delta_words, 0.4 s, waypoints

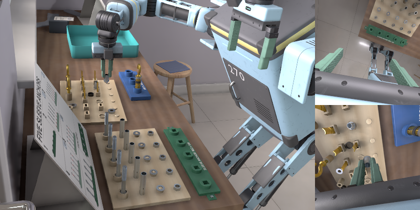R -148 569 1289, 0 100 0, 97 0 25, 14. L 235 271 794, 0 100 0, -41 0 91, 110. Base. Camera 689, 4 47 88, 100 -9 0

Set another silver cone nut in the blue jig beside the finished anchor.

R right 89 down 15 away 133 ccw 2 close 14 L away 1 tipaway 0 B500500500
